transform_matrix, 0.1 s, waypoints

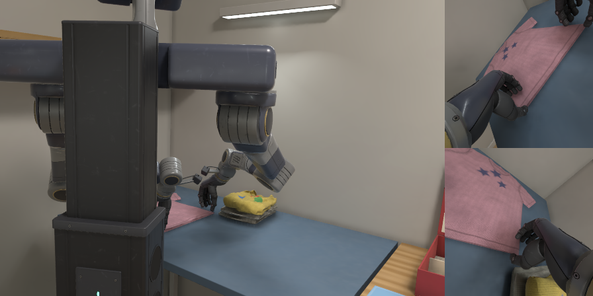R 661 -36 35, 2 2 -100, 68 73 3, 37, tips 15 21 124, 21 73 125, 4 73 125, -13 74 121, -28 76 109. L 448 85 33, 3 3 -100, -80 -60 -4, 37, tips 15 -21 125, 21 -73 125, 4 -73 125, -12 -74 122, -28 -76 109. Base. Camera -725 -276 484, 98 14 -16, 14 -99 4
right matrix: -0.729 0.684 0.024 0.661 0.685 0.729 0.023 -0.036 -0.002 0.033 -0.999 0.035; gripper: 0.037; thumb: 0.015 0.021 0.124; index: 0.021 0.073 0.125; middle: 0.004 0.073 0.125; ring: -0.013 0.074 0.121; little: -0.028 0.076 0.109
left matrix: 0.597 -0.802 0.033 0.448 -0.802 -0.596 0.027 0.085 -0.002 -0.042 -0.999 0.033; gripper: 0.037; thumb: 0.015 -0.021 0.125; index: 0.021 -0.073 0.125; middle: 0.004 -0.073 0.125; ring: -0.012 -0.074 0.122; little: -0.028 -0.076 0.109
base: 0.000 0.000 0.000

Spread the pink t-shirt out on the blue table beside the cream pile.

right matrix: -0.728 0.685 0.018 0.661 0.685 0.728 0.020 -0.035 0.001 0.027 -1.000 0.027; thumb: 0.015 0.022 0.124; index: 0.021 0.072 0.125; middle: 0.004 0.072 0.125; ring: -0.013 0.073 0.121
left matrix: 0.597 -0.802 0.024 0.447 -0.802 -0.597 0.017 0.086 0.001 -0.030 -1.000 0.027; gripper: 0.036; thumb: 0.015 -0.022 0.125; index: 0.021 -0.072 0.125; ring: -0.012 -0.073 0.122; little: -0.028 -0.075 0.109
